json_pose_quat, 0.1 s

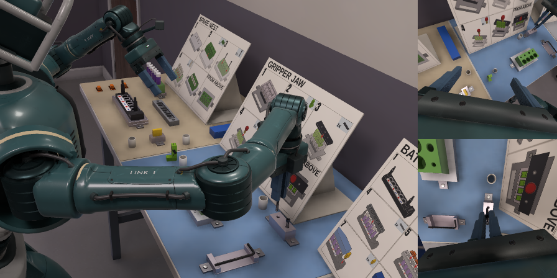R 555 -189 90, 0 1 -100, 96 27 0, 9. L 429 233 219, 47 -40 -79, -65 -76 0, 110. Base. Camera 39 -939 692, 36 81 -46, 92 -40 3
{"right": {"position": [0.555, -0.189, 0.090], "rotation": [0.002, -0.603, -0.798, -0.004], "gripper": 0.009}, "left": {"position": [0.429, 0.233, 0.219], "rotation": [0.112, 0.887, -0.327, 0.307], "gripper": 0.110}, "base": [0.000, 0.000, 0.000]}

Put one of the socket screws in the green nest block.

{"right": {"position": [0.536, -0.159, 0.108], "rotation": [0.003, -0.602, -0.798, -0.003], "gripper": 0.000}, "left": {"rotation": [0.113, 0.886, -0.328, 0.307]}}
